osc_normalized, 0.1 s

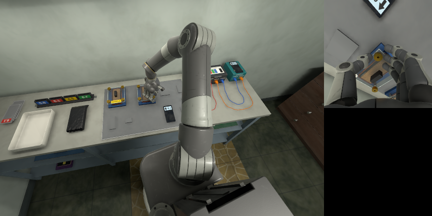R 626 -39 72, 0 0 -100, -49 87 0, 30, tips 0 -27 176, 30 25 178, 0 26 179, -30 25 178. Camera 5 131 894, 50 -20 -84, -36 -93 0

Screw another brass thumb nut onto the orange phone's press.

[0.000, 0.000, 0.000, 0.000, 0.000, 0.311, 0.60, 0.000, 0.000, 0.000, 0.000, 0.000, 0.000, 0.000, 0.000, 0.000, 0.000, 0.000, 0.000]
